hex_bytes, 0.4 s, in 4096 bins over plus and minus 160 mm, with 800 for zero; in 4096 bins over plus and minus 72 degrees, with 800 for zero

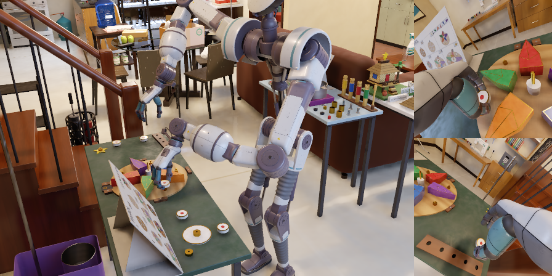R -332 855 2063, 0 100 0, -89 0 -46, 66, tips 21 15 154, 30 101 155, 6 101 154. L -225 968 1575, 0 100 0, 57 0 82, 36, tips 22 -29 153, 30 -85 155, 5 -86 154. Camera 1819, -1 43 90, 100 3 0

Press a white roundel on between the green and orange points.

7FF7FF8008008008007188008008008008008008008008008017FC874800800800D27800800800800800800800800800
